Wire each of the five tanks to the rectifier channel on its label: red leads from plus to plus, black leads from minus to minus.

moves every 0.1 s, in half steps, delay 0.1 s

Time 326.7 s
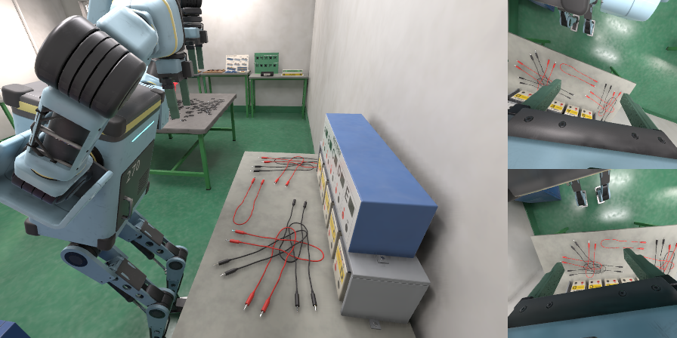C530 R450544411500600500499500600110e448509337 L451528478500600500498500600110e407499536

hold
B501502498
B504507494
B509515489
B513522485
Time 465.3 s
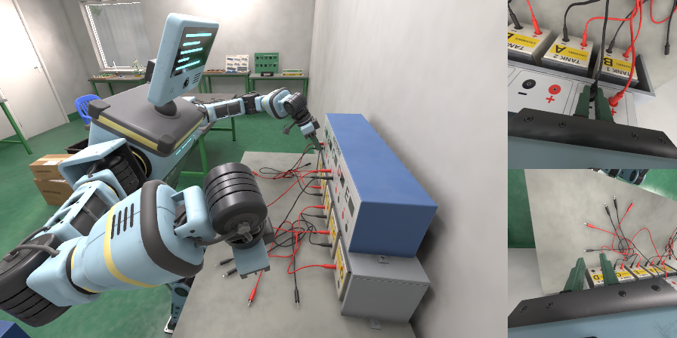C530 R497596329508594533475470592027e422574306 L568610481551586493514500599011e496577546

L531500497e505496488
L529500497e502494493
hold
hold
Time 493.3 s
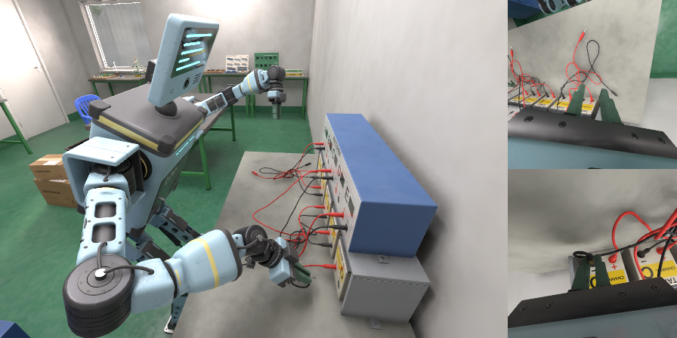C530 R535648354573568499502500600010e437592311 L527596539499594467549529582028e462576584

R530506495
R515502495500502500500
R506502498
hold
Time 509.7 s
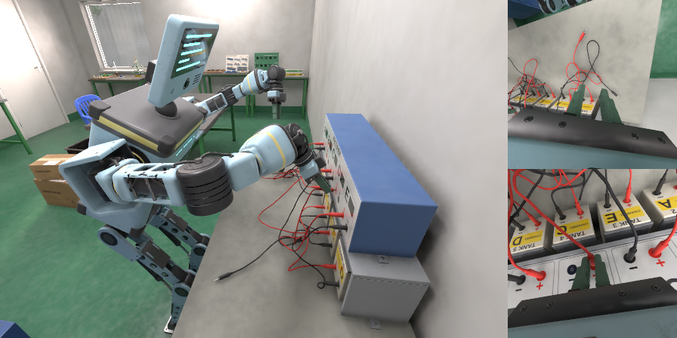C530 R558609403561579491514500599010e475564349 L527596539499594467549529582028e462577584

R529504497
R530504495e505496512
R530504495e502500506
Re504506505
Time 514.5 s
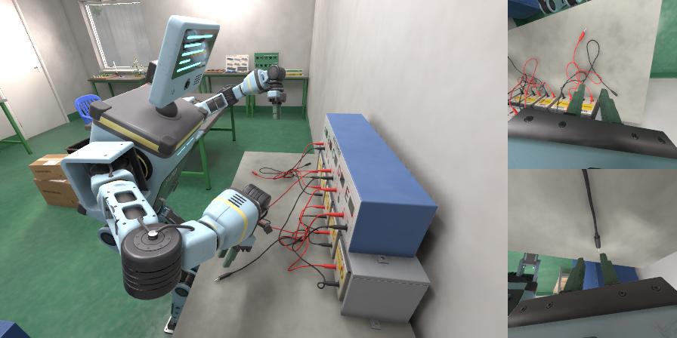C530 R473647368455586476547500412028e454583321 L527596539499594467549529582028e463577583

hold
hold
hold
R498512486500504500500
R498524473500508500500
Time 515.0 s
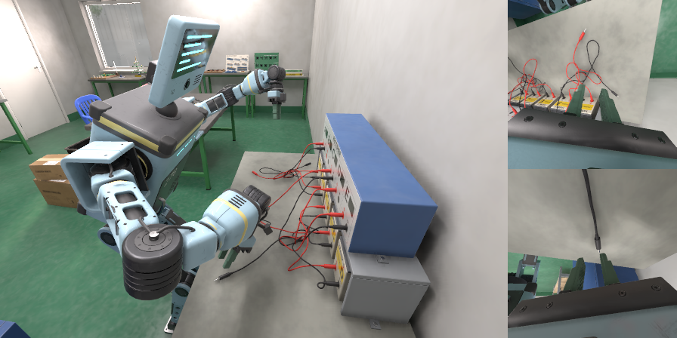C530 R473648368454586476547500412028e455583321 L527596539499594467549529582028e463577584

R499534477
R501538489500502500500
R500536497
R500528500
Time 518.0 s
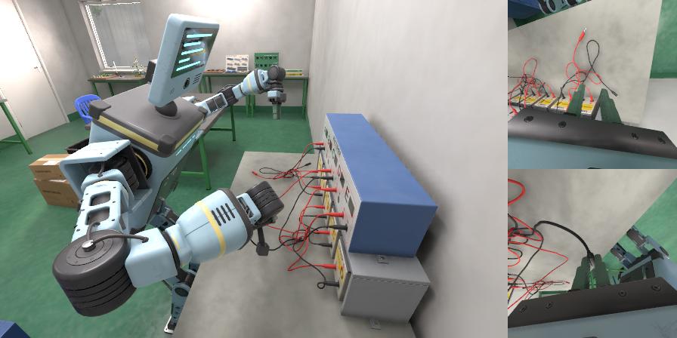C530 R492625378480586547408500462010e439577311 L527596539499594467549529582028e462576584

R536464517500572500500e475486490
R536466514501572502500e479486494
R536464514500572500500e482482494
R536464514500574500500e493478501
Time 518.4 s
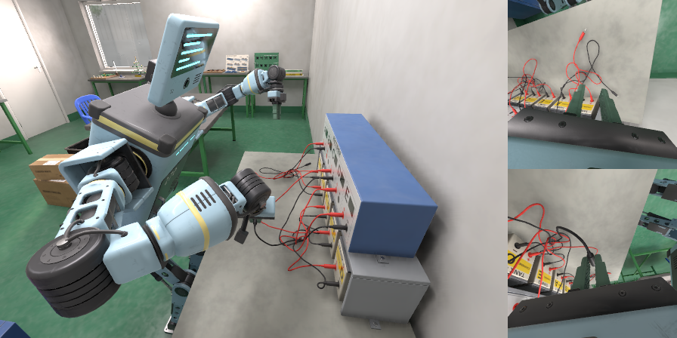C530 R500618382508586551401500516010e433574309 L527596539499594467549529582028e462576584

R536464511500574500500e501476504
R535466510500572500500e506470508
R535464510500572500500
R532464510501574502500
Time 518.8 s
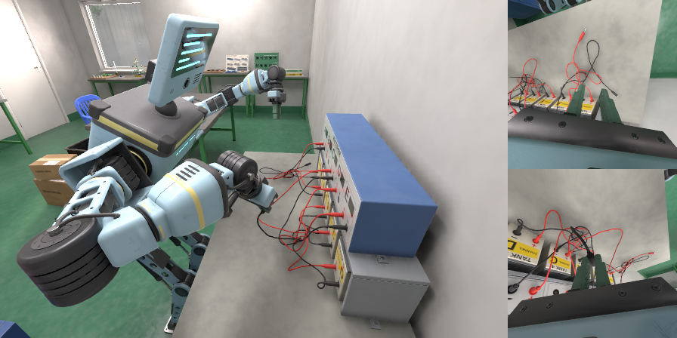C530 R508610385534586538425500566010e433568310 L527596539499594467549529582028e462576584

R533464508501574502500
R539470509500574500500
R553474513500572500500e563448552
R581490521500564500500e581452570
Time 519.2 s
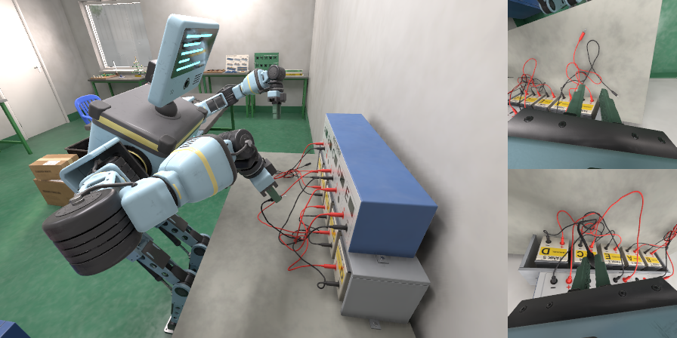C530 R516602387549586515471500596010e441560316 L527596539499594467549529582028e462576584

R606510528500552500500
R608536528500542500500
R596546520502532499500
R572536510502518499500e546512548
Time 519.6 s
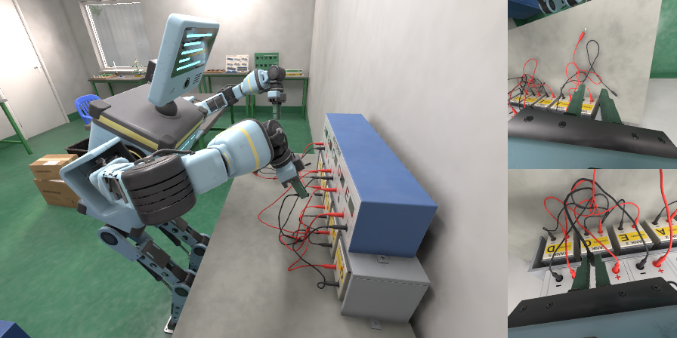C530 R538606392551586495508501600010e460554333 L527596539499594467549529582028e462576584

R547518499
R526504496500502500500
R513502497
hold
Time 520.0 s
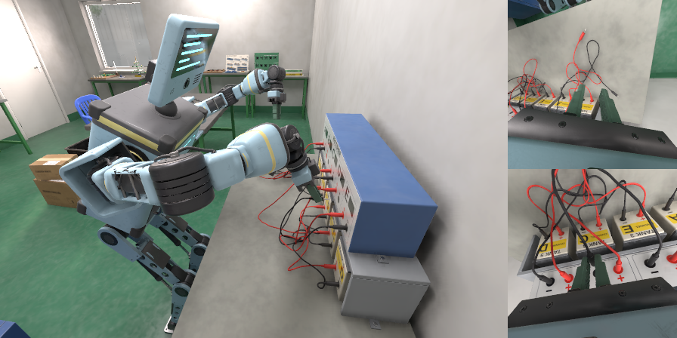C530 R547609393551586493514500599010e467556340 L527596539499594467549529582028e462576584

hold
R500500500
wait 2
R517500499500500497500
R533498495500500494500
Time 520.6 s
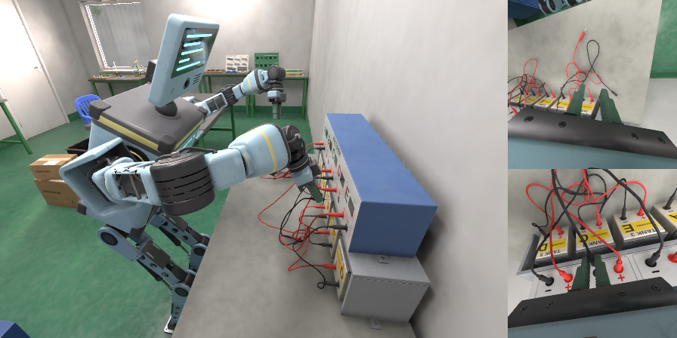C530 R548609392551586493514500599010e468556340 L527596539499594467549529582028e462576584

R533500495
R524500498
R521498497
R523498496
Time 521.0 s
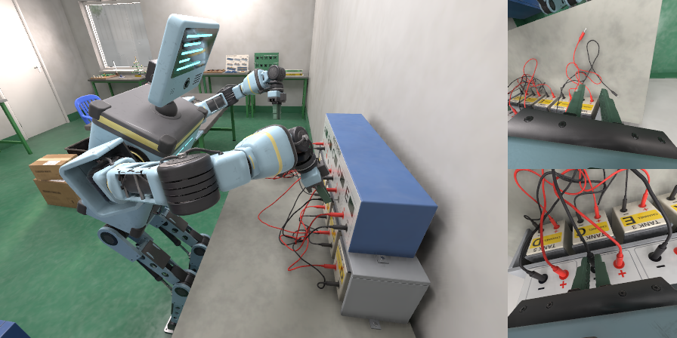C530 R553609392553585493514500599010e470558342 L527596539499594467549529582028e462576584

R523502496
R526502496
R532502494
R536502493
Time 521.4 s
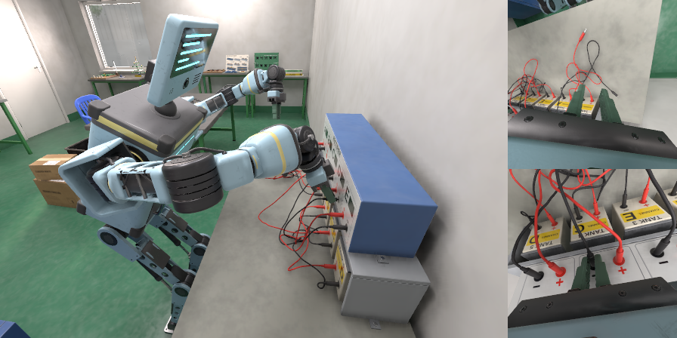C530 R557609391552585493514500599010e471559345 L526596539499594467549529582028e462576584

R530502495
hold
hold
hold
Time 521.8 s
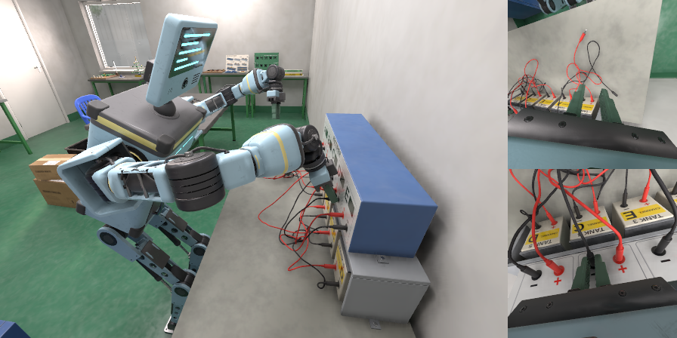C530 R558609391550586493514500599011e472559346 L526596539499594467549529582028e462576584

R515502495e495496494 L529524497502486496503
R506502498e492492491 L554548493502472487500
R502502499 L576572488506458482500
R500502500499498496517 L589586487507448478500
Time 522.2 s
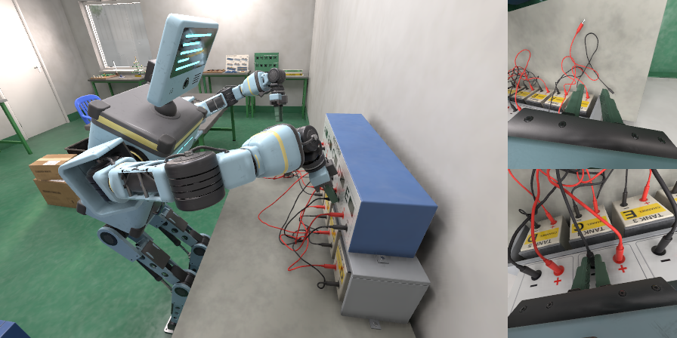C530 R558609391551585493514500599010e472558345 L532601539507595468542526587031e462577584

L596594486510444475500
R497498500 L597596488512442474500
R484478500502496499500 L596594489515442474500
R465454496503490500500 L592594490517444477500e556524458
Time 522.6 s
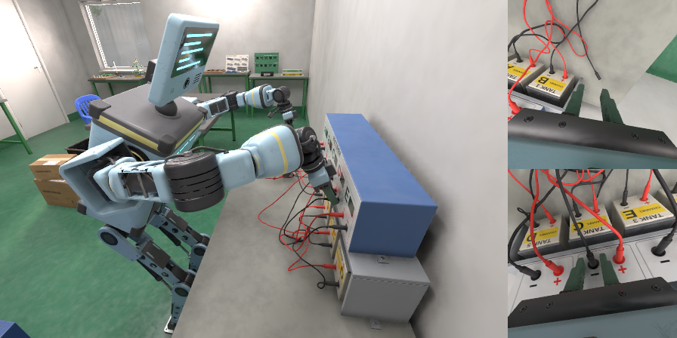C530 R558609391553585493513500599027e471558345 L550618536530594482511515598031e467583581

R440446473504484505500 L583594489518448482500e564524445
R421452444508480512500 L570588493517454486500
R414472421511482517500 L546570495512468490500
R415492407513484518500e414520415 L523550499506484495500
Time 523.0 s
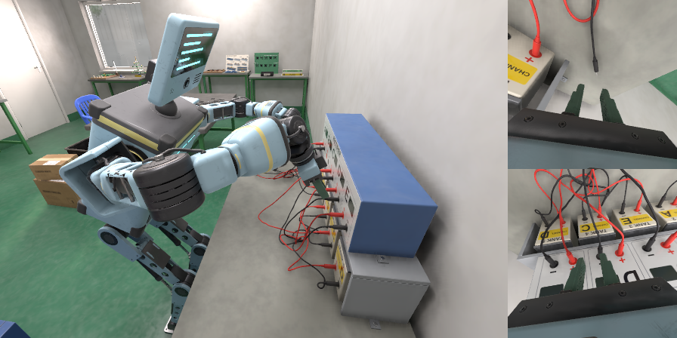C530 R546598385550587502502497600027e461555333 L570641535547587513469502595031e480589570

R416498401513484518500e412522425 L508528501503492497500
R414498400513482521500 L501514502
R414498397513482521500
R417500397511482522500
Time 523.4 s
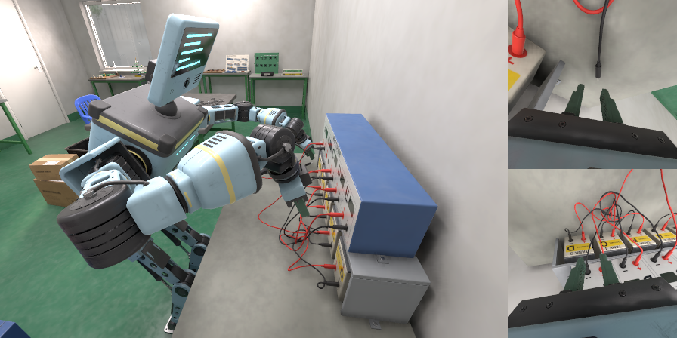C530 R527597364537592516491487599027e442560316 L573649534548586520462500592031e483592566

R416500398511482522500
R417498400510482521500e435520474
R424498407508484519500e448514482
R435498421507486518500e464510489 L500500500
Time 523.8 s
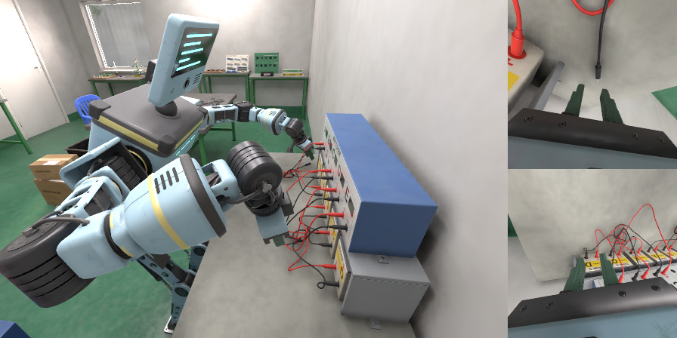C530 R509597342520594528480476595027e427567308 L573649534548586520462500592031e483592566

R456500445503490513500e479506494
R474502470501494507500e489506496
R488502486501496504500
R496502493
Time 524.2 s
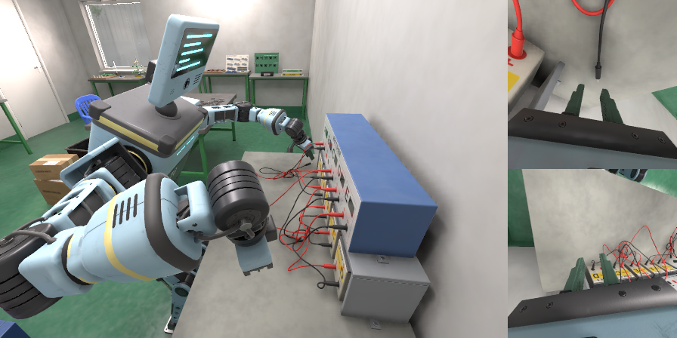C530 R498596330509594532475471592027e421569306 L573649534548586520462500592031e483592566

hold
hold
hold
L496524501500492500500
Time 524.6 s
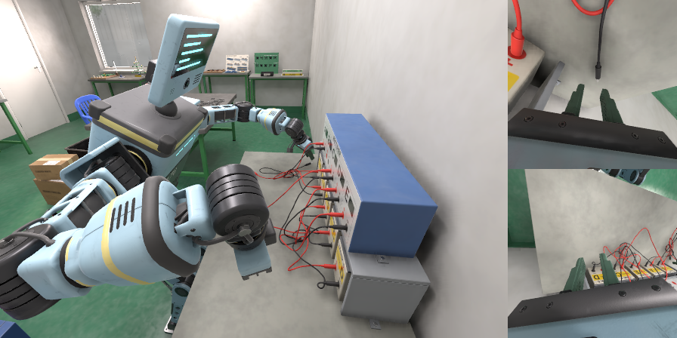C530 R498597329508594533475470592027e421569306 L573649534548586520462500592031e483592566

L490548503500484500500
L493552504500486500500
L497542503
L500524500
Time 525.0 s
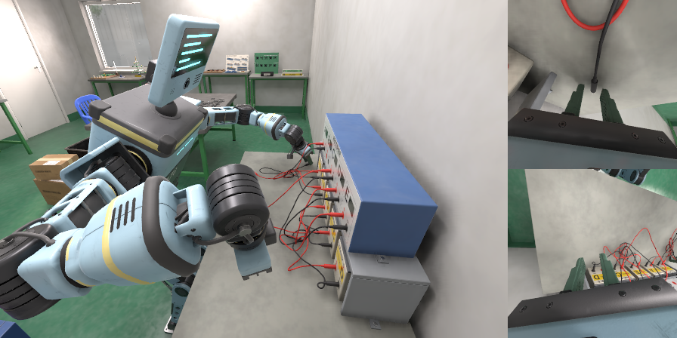C530 R498597329508594533475470592027e421569306 L572658535546586524454500589031e484596565

hold
hold
L500504500498500501469
hold
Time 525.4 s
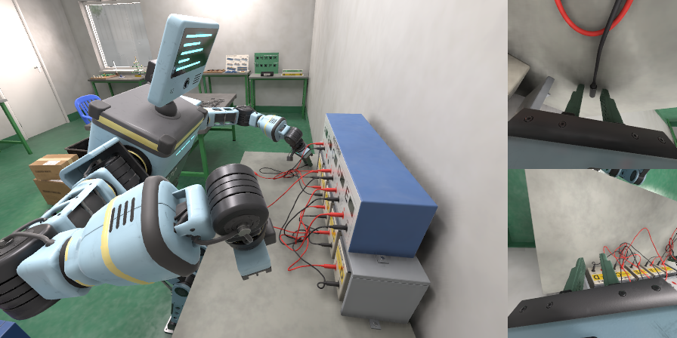C530 R498597329508594533475470592027e421569306 L571659535546585524454500589031e484597564

hold
hold
hold
hold
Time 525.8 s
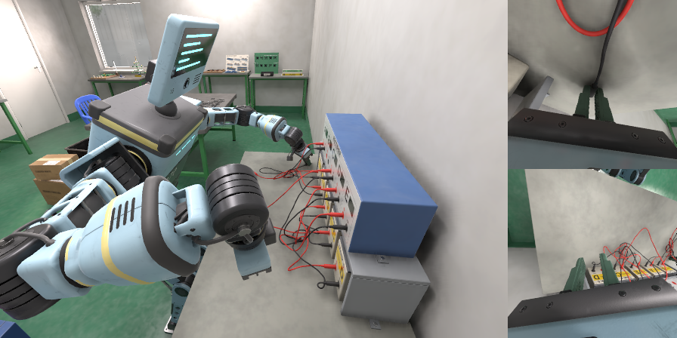C530 R498597329508594533475470592027e421569306 L571659535546586524454500589011e484597564

hold
L500474497500504500500e500480506
L499440493500510500500
L494404487500512500500
L485386479500510500500
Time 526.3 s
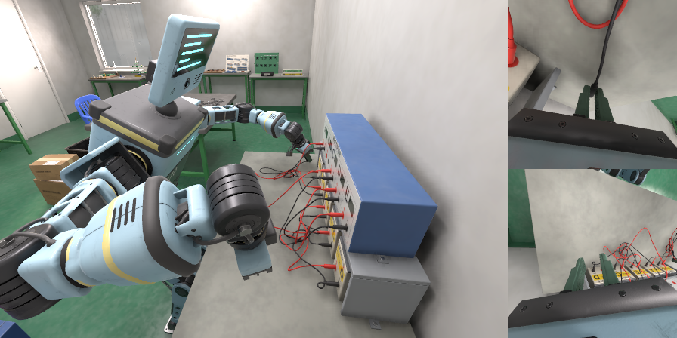C530 R498597329508594533475470592027e421569306 L571651534547586522458500591011e483594566

L480376470500508500500
L476378463501508502500e503452500
L474380457501508502500e505450496
L468384451500508500500e508456491
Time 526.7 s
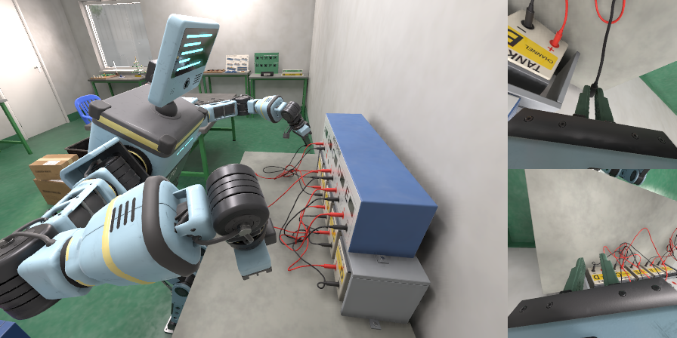C530 R498597329508594533475470592027e421569306 L567624527548586519464500593011e482584568

L458400436500510500500e510462487
L450418419500512500500e514466480
L439444404500516500500e519474473
L433472394501518502500e522478468
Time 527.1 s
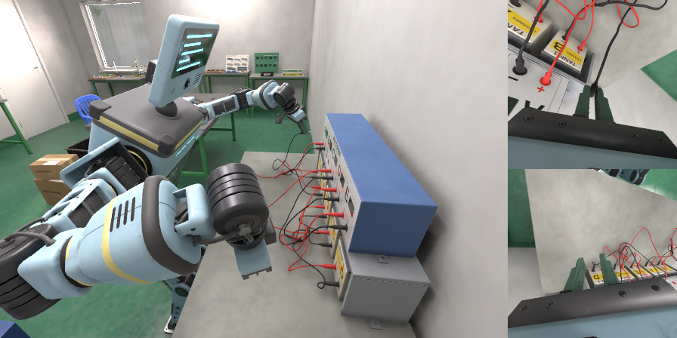C530 R498597329508594533475470592027e421569306 L557603511550585514472500596011e485575564

L431488391501518502500
L432498390500518503500
L441504385498518501500
L459506378498520501500e538492431
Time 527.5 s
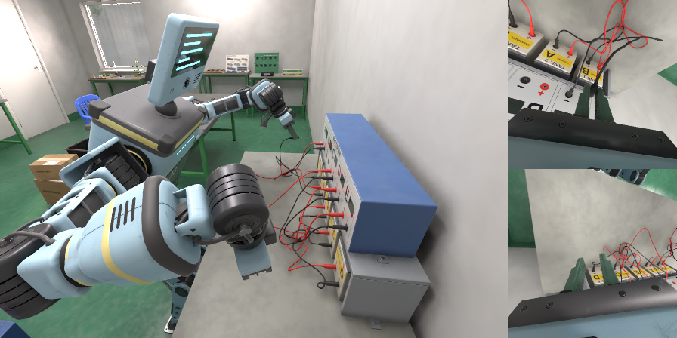C530 R498597329508594533475470592027e421569306 L542600487551586508486499599011e491572556

L498514378500524500500e537496421
L539522385500526500500e535508415
L561538406498526501500e527520427
L566546430499524498500e518528448
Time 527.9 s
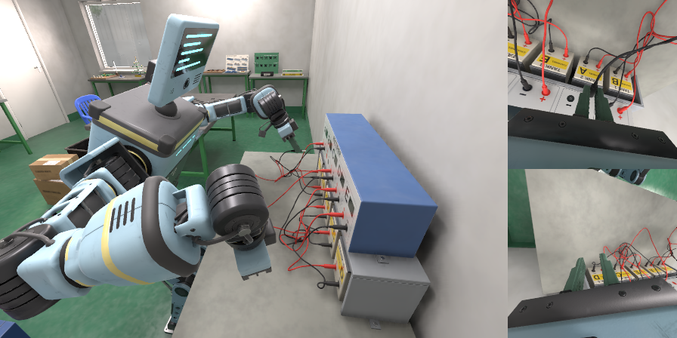C530 R498597329508594533475470592027e421569306 L544604461551586499504499600011e499572538

L557534459499516498500e510518468
L544516484499508498500
L529500497
L514504501
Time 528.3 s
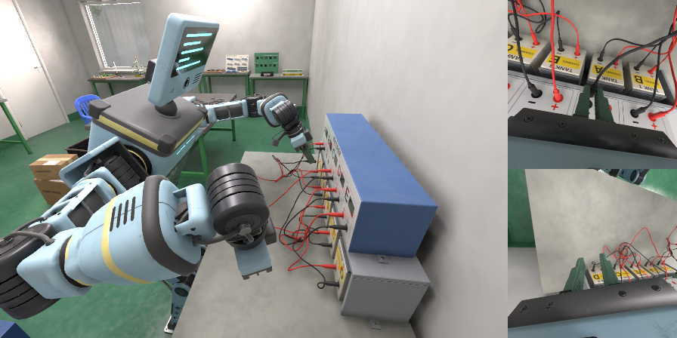C530 R498596329508594533475470592027e421568306 L555610453551586493514500599011e502575529

hold
hold
hold
hold
L514496498
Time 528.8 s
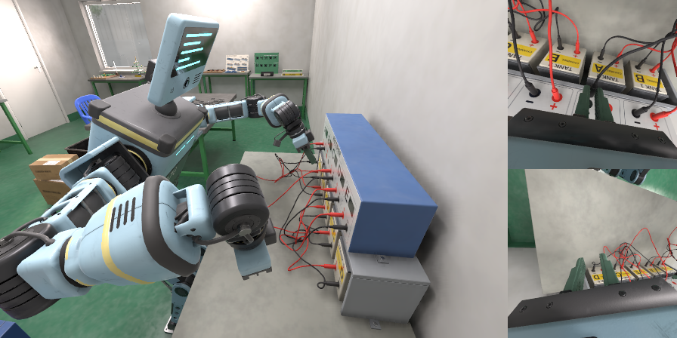C530 R498597329508594533475470592027e421569306 L556610453551586493514500599011e502576529

L529494497
R500500500 L530496498
L523500499
L519500497
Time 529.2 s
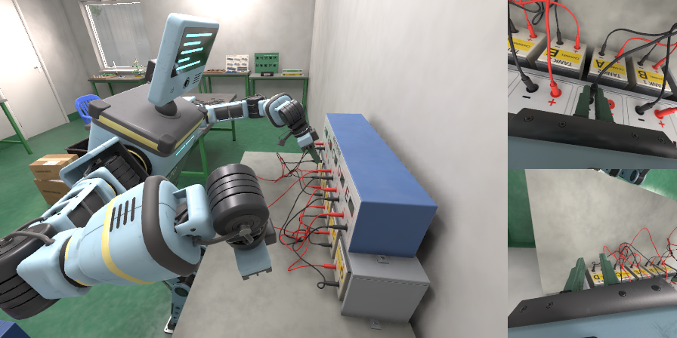C530 R498597329508594533475470592027e421569306 L561610453551586493514500599011e503575526

L520500496
L523500496
L527500498
L529500497
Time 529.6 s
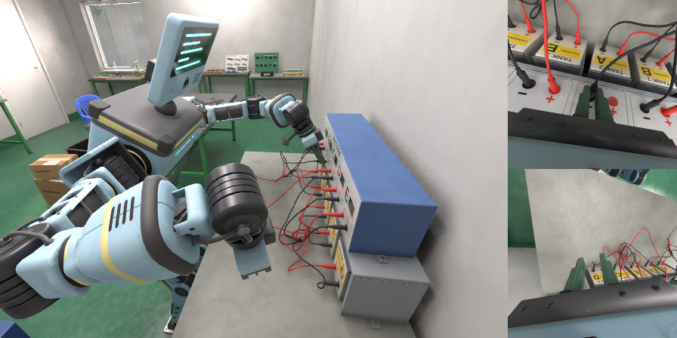C530 R498596329508594533475470592027e420569306 L565610452550586493514500599011e503576524

L534500497
L530500498499498496500
hold
L524500498
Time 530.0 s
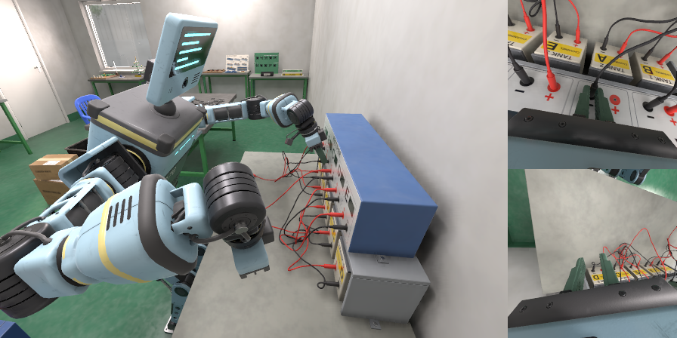C530 R497596329508594533475470592027e420569306 L566610452548587494514499599011e503576521

hold
L523500499
L513500500
L506500500
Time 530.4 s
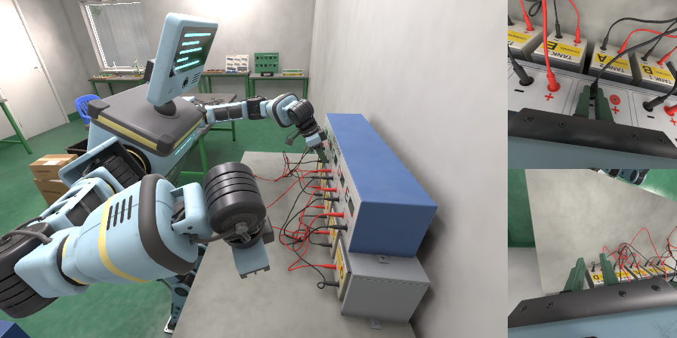C530 R497596329508594533475470592027e420569306 L567610452548587494514499599011e503576521

L501500502
L498500501497500497517
L498500501499500498500
hold
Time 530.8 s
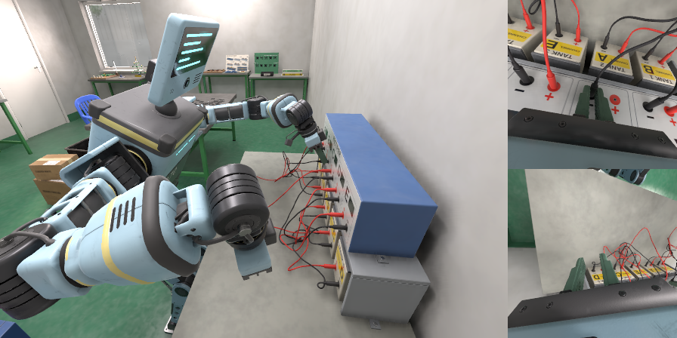C530 R498597329508594533475470592027e421569306 L567610452550586493514500599011e503576523

hold
L497496500
L483476501500506500500e496482514
L467456505500518500500
